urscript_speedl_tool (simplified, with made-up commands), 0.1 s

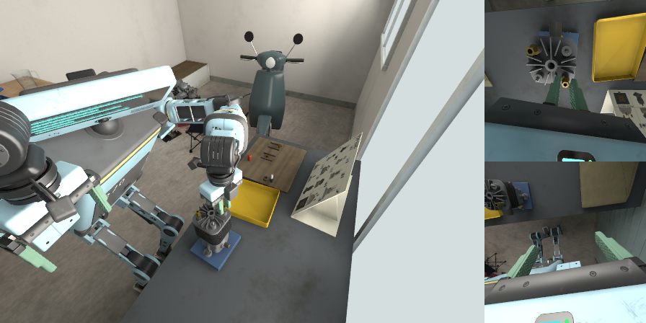R -291 358 205, 0 100 0, -33 0 -95, 110. L -51 525 382, 0 100 0, 67 0 74, 18. Base. Camera 1484, 0 67 74, 100 0 0

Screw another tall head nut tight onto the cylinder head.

right: speedl(in_tool([0.000, 0.000, 0.000, 0.00, 0.00, 0.00]), a=5)
right: rq_move(0)
left: speedl(in_tool([0.000, -0.001, 0.004, -0.02, 0.03, -2.00]), a=5)
left: rq_move(213)
set_base([0.000, 0.000, 0.00])
